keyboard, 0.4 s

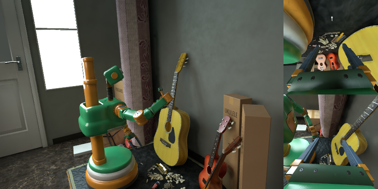R 98 340 1244, -19 44 87, 97 -4 23, 80. L -89 779 1479, 52 75 -41, 62 1 79, 80. Camera 957, -1 19 98, 100 7 0

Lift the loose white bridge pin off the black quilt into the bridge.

R> f37 L> f36 s1
